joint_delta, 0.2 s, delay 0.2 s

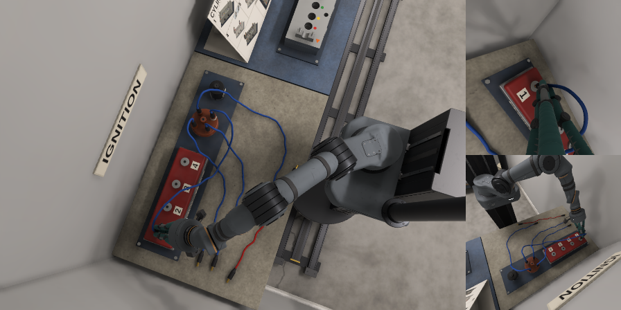R joints -36 -16 52 92 98 -28 -146, 640 463 983, 66 16 -74, 70 22 67, 13. Torso joints 844. Base. Camera 385 346 2286, 7 -16 -98, -95 -32 -2

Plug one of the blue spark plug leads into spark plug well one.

R505494519491481500522487 B500500500
